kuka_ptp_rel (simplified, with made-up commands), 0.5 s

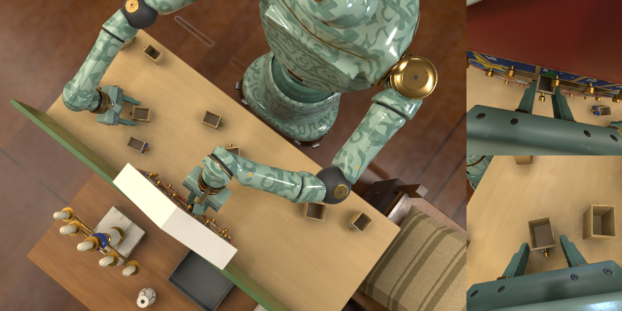R joints 81 39 -78 43 149 -116 -82, 558 -331 29, -29 48 -83, 85 52 0, 58. L joints 89 7 -64 80 81 -117 99, 649 17 220, 56 0 -83, 0 -100 0, 29. Torso joints 254. Base. Camera 569 84 1335, -8 -6 -100, -62 79 0

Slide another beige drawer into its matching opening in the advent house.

R: PTP_REL {A1 -0.31, A2 -0.20, A3 0.12, A4 -0.43, A5 -0.16, A6 0.09, A7 -0.42}
R: GRIP(17.6)
L: PTP_REL {A1 0.11, A2 -0.28, A3 0.10, A4 -0.82, A5 -0.24, A6 0.45, A7 -0.66}
L: GRIP(38.7)
